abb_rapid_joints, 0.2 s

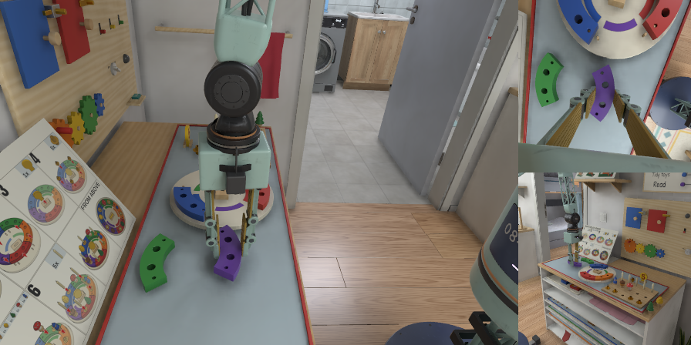R joints 8 51 121 -2 8 -102, 673 -86 59, 0 -1 -100, -99 -11 0, 44. Torso joints 160. Base. Camera 669 435 557, -7 -85 -52, -100 5 6
MoveAbsJ [7.5,51.5,120.5,-2.1,7.7,-101.8], vmax, fine, tool0;
g_MoveTo 44.3;
Set_torso [159.7];
Set_base [0.0,0.0,0.0];

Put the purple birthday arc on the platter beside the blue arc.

MoveAbsJ [8.7,49.3,120.3,-0.2,10.6,-97.4], vmax, fine, tool0;
g_MoveTo 35.1;
Set_base [-0.2,0.1,0.0];
